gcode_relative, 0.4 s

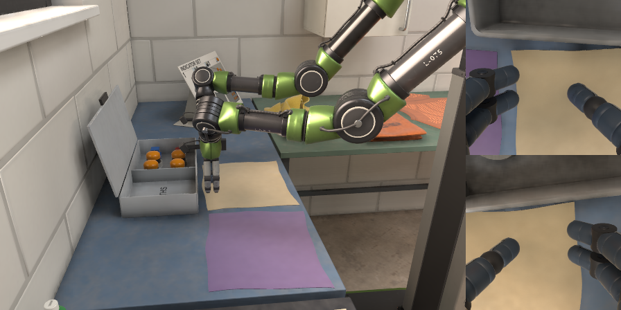R 640 -279 68, 0 1 -100, -1 -100 -1, 40, tips 0 -29 146, 12 28 147, -12 28 147. L 631 -54 69, 0 0 -100, -1 -100 0, 40, tips 0 29 145, 12 -28 147, -12 -28 147. Base. Camera 645 933 594, -7 -91 -41, -100 8 -1

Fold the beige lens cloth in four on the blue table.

T1 G91 G1 X-0.8 Y0.4 Z-26.9 A-0.2 B0.0 C0.0 S39.8
T2 G91 G1 X-0.7 Y-1.1 Z-27.3 A0.1 B0.1 C0.5 S40.2
